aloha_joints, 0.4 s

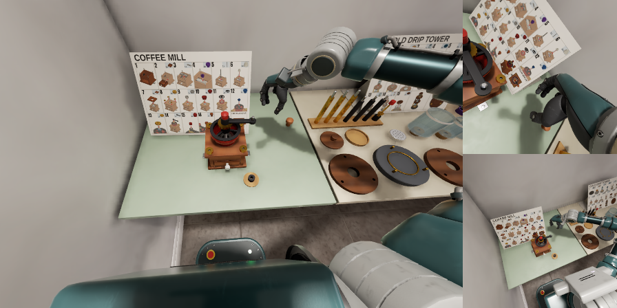R joints 120 61 -118 113 87 -50 27, 534 -171 167, -1 1 -100, 89 46 -1, 41, tips 14 19 125, 24 75 126, 6 75 126, -10 40 66, -22 39 60. Torso joints 570. Base. Camera 123 -9 518, 54 -3 -84, -7 -100 0
[2.100, 1.065, -2.053, 1.975, 1.522, -0.875, 0.475, 0.43, 0.014, 0.019, 0.125, 0.024, 0.075, 0.126, 0.006, 0.075, 0.126, -0.010, 0.040, 0.066, -0.022, 0.039, 0.060, 0.570, 0.000, 0.000, 0.000]

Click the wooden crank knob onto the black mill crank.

[1.986, 1.111, -2.130, 1.850, 1.257, -0.835, 0.765, 0.43, 0.015, 0.018, 0.125, 0.024, 0.075, 0.126, 0.006, 0.075, 0.126, -0.010, 0.040, 0.066, -0.022, 0.039, 0.060, 0.570, 0.000, 0.000, 0.000]
